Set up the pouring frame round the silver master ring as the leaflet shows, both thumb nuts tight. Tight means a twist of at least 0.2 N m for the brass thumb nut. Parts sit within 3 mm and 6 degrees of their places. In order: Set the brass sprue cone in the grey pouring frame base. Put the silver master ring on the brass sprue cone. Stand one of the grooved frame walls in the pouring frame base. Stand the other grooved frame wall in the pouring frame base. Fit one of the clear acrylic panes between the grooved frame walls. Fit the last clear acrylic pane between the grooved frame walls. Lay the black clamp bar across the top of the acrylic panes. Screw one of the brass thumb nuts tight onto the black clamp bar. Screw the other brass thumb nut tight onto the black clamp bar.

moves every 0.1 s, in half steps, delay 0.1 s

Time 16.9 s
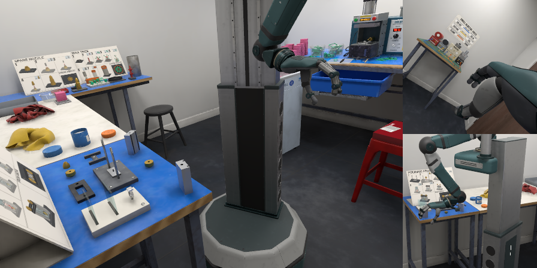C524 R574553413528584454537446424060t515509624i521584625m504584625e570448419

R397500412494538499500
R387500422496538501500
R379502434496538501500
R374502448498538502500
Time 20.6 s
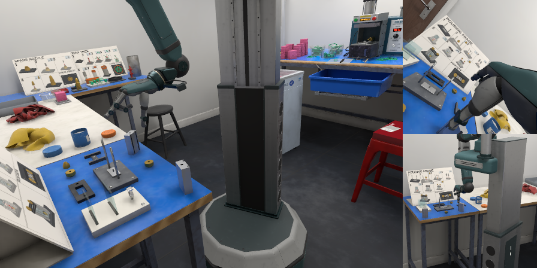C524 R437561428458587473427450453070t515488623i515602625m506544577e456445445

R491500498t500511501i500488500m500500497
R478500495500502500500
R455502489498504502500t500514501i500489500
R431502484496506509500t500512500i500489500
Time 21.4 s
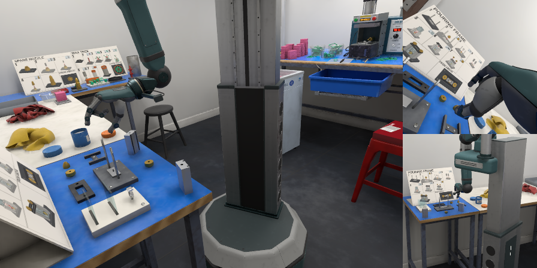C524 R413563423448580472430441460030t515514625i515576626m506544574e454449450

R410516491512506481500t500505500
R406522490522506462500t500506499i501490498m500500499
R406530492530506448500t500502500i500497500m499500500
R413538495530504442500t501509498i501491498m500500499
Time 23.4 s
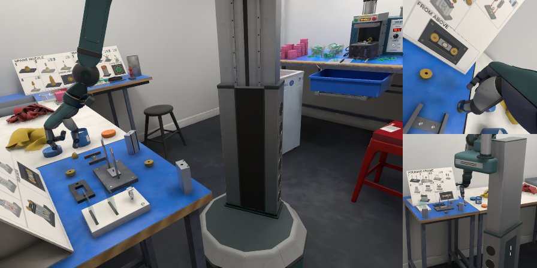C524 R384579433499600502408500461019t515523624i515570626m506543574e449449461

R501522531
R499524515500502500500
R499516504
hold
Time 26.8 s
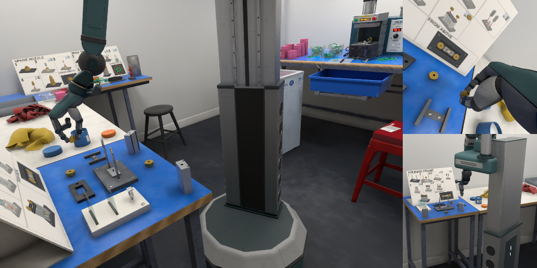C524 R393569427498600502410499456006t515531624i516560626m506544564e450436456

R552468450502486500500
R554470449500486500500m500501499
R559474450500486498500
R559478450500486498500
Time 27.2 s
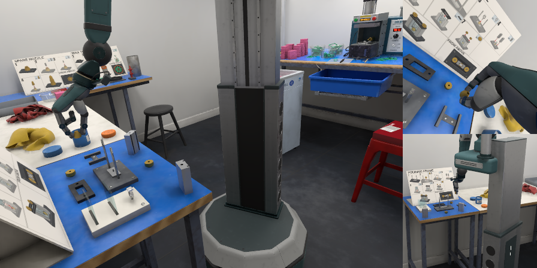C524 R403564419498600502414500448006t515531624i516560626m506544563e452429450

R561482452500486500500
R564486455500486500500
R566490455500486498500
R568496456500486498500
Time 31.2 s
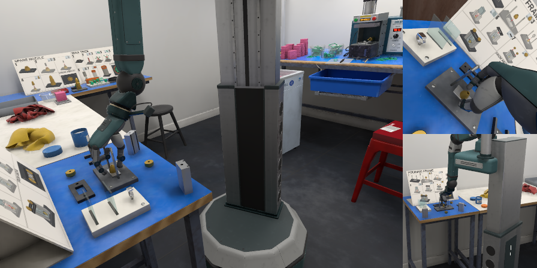C524 R429585401498600502427500432017t515525624i515569625m507544571e464447436

R500486500t500505499i500496499
R500468500t500502500i500499500
R500444500t500505499i500496499
R500430500t500499501i500501501
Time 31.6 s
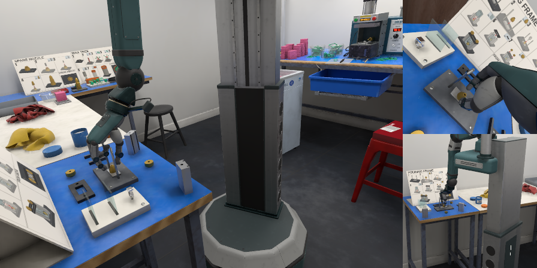C524 R429579401498600502427500432012t515529624i516567625m507544574e463440435

R503424495493500506500t500505499i500496499
R510428490485498516500t500498501i500501501
R520436477473494528500t500498500
R527444465462492541500
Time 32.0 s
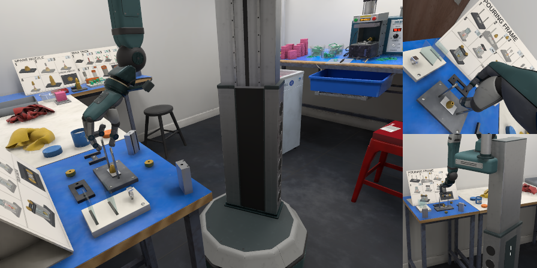C524 R430564398487599491429485431011t515529624i516566625m507544574e464429433

R537458453455488545500
R543472445456486542500
R542486442467486528500
R541498442482486512500
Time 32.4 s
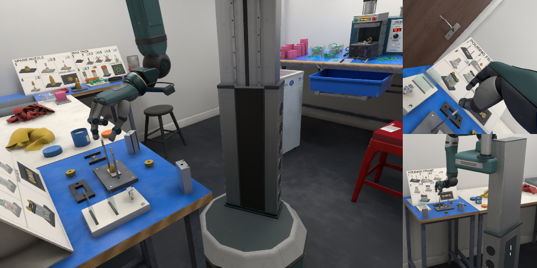C524 R436557388465587465443451435013t515527624i516567626m507544574e468435429

R540510440501486496500
R539518436520486481500
R539530436538486469500
R536544441549488463500
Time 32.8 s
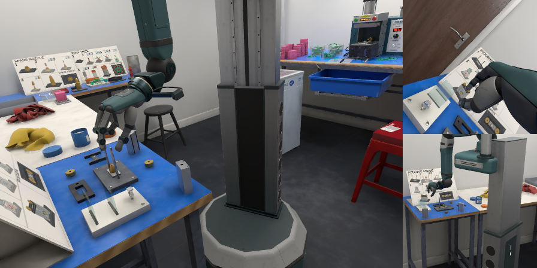C524 R445561374477593471446463425013t515527624i516567626m507544574e477435422

R529554455546492465500
R520562469537494471500
R513556485523498483500
R505544495510498492500
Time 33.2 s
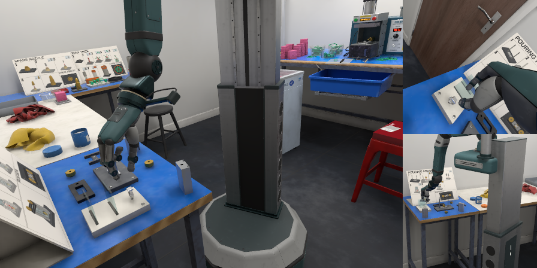C524 R450573368497600496445495417013t515527624i516567626m507544574e480438420

R502524500
R502510500500500500500
hold
hold
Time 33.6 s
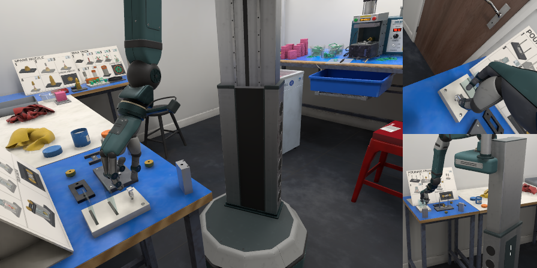C524 R450576368498600497445496416013t515527624i516567626m507544574e481441420

R500510502t500501500i500498500
R500520502t500504499i500495499
R500524502t500501500i500499500
R500520500i499500500
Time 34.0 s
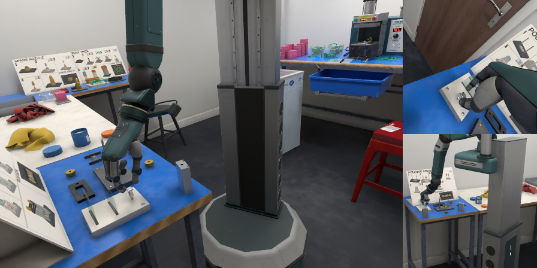C524 R450579368497600497445496416009t515530624i516564625m507544574e481445420

hold
R500504500
hold
hold
Rt500504500i501495500
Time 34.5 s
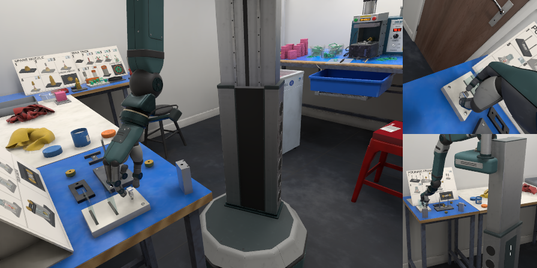C524 R451581368497600497445496416011t515529624i515565625m507544574e481447421

hold
Rt500504500i501494500
Rt500504500i500494500
Rt500504500i500494500
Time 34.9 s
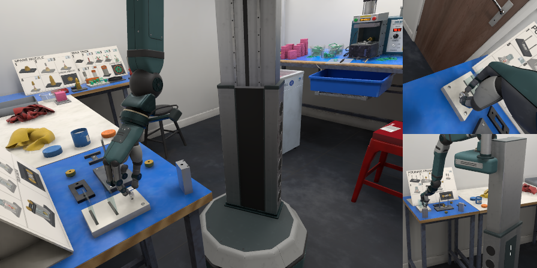C524 R451581368497600497445496416004t515532624i516559626m507544574e481447421

Rt500501500i500498499
Rt500503499i501496498m500500499
Rm500500497
Rt501506499i501495499
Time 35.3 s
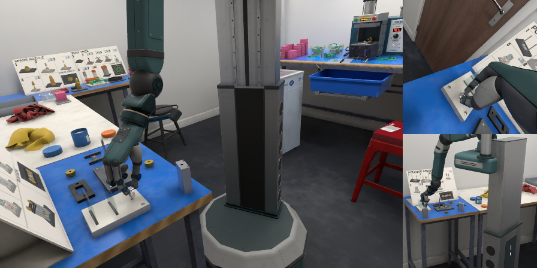C524 R451581368497600497445496416003t515533624i516557625m507544573e481446421

Rm500500497
R500496500
R500484500t501504499m500500498
R498470500
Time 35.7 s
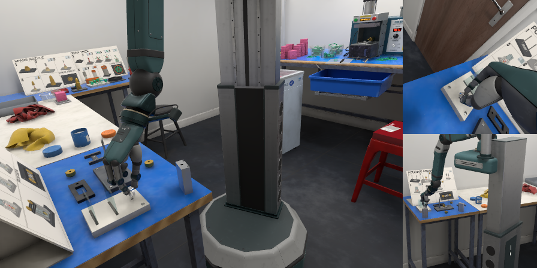C524 R451580369497600497445496416002t515534625i516557626m507544570e481445421

R497450503
R493434508500502500500
R483416518500504500500
R474410530500508500500
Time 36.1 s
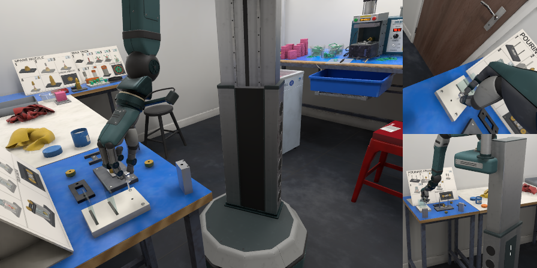C524 R450569370497600497444496417002t515533625i516557626m507544569e480436420

R462418549500512500500
R451432564502516500500
R443454578502518500500
R443474586502520500500
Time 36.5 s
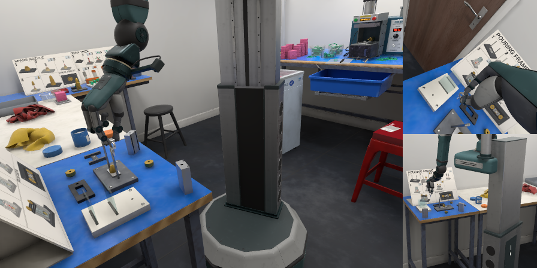C524 R441553380497600497437495422002t515533625i516557626m507544569e475419425

R446502590502520500500
R452524582500520500500
R465548565500516500500
R477564544500510500500
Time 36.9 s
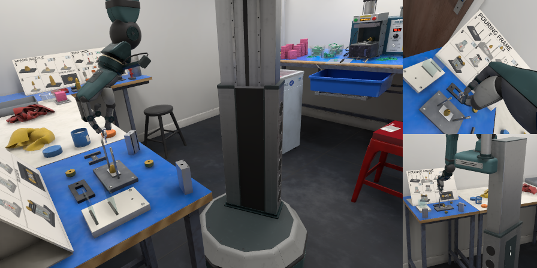C524 R431556398497600497426496433002t515533625i516557626m507544569e465419434

R489568523
R496564509
R498550502
R498536500
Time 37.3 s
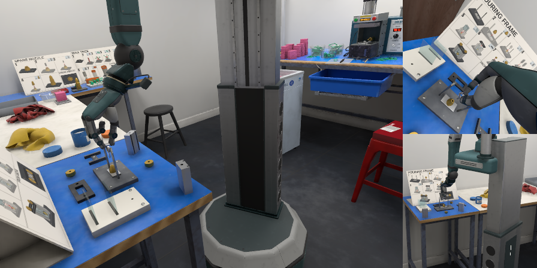C524 R429568401497600498425496434002t515533625i516557626m507544569e463429435

R500518500
hold
hold
hold
R498500500502500500500
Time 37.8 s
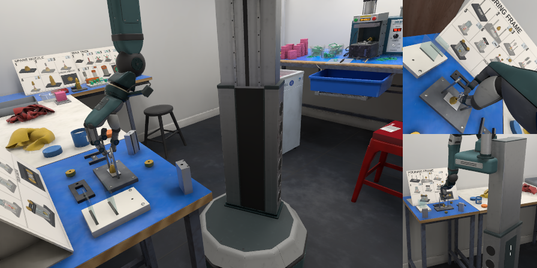C524 R429572401496600498425496434002t515533625i516557626m507544569e463434435

R498500498503500497500
R497502497503500497500
R499502496503498497500
R500506498503498497500
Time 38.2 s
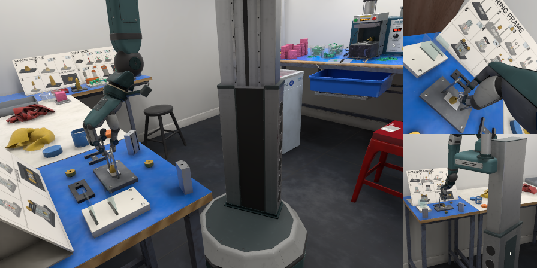C524 R429572401498600499425498434002t515533625i516557626m507544569e463433435

R500508498
R500512500
R500512500
R500512500
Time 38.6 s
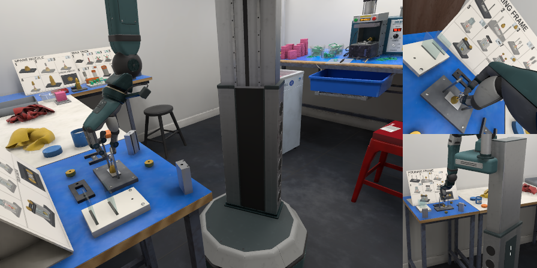C524 R429574401499600501425500433002t515533625i516557626m507544569e463436435

R500510500
hold
R500502500
hold
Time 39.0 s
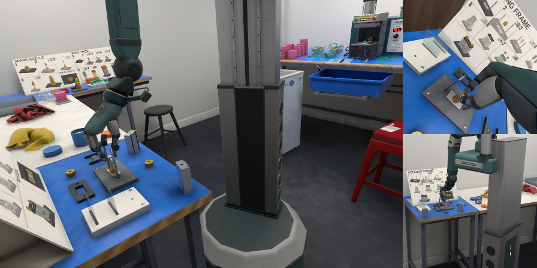C524 R429576401499600501425500433002t515533625i516557626m507544569e463437435

hold
Rt501503499i500498499
Rt500501500i500499500
Rt500498500i500502500
Rt500496500i500504500
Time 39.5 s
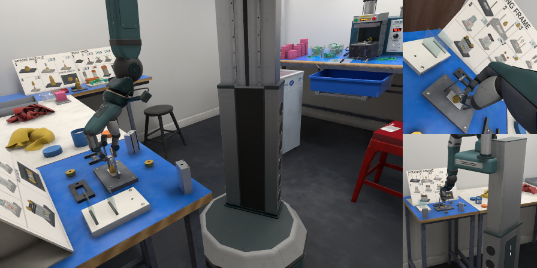C524 R429576401499600501425500433003t515533625i516558626m507544569e463437435

Rt500493500i499509500m500500501
Rt500495500i499507500m500500502
Rt500498500
Rt500501500m500500502
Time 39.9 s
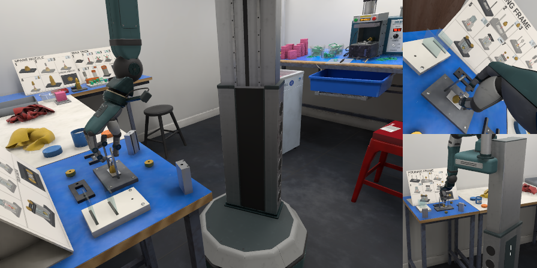C524 R429576401499600501425500433012t515527625i515565626m507544570e463437435

Rm500500502
Rm500500502
Rm499500502
hold
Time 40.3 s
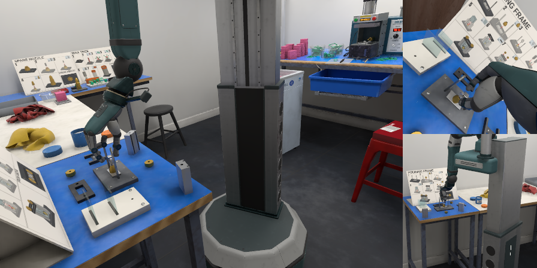C524 R429576401499600501425500433012t515528625i515566626m507544572e463437435

Rm500500501
R500492500t500491500i500509500
R500476500t500483500i500517500
R499458506499498504500
